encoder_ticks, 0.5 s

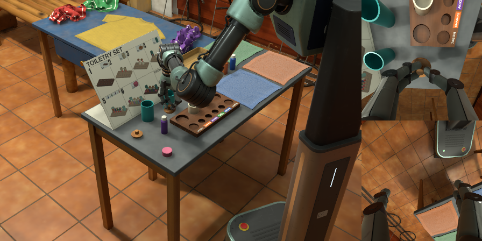R joints -38 79 125 58 -66 -52, 293 -398 205, 0 0 -100, 0 100 0, 126, tips 0 -75 146, 12 74 147, -12 74 147. L joints -15 39 105 38 -87 35, 350 405 131, 0 0 -100, -90 -43 0, 5, tips 0 12 145, 12 -9 146, -12 -12 147. Torso joints 862. Base. Camera -974 910 1117, 74 -31 -60, -38 -93 1
1621,2942,3470,2713,1298,1456,126,0,-75,146,12,74,147,-12,74,147,1881,2494,3246,2479,1055,2445,5,0,12,145,12,-9,146,-12,-12,147,862,0,0,2048

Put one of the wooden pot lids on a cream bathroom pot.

1621,2942,3470,2713,1299,1457,126,0,-75,146,12,74,147,-12,74,147,1988,2268,3235,2271,931,2389,0,0,5,142,12,-5,144,-12,-5,145,862,0,0,2048
